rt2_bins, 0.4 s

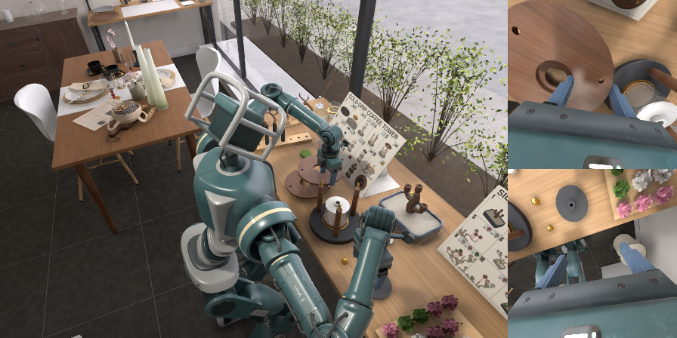R 268 -370 216, 0 0 -100, -12 -99 0, 97. L 440 90 112, 0 0 -100, -3 -100 0, 65. Base. Camera -167 -745 1053, 25 71 -66, 92 -38 -7

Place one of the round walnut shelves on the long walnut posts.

0 128 128 128 128 128 128 31 133 104 166 127 126 71 127 128 128 128
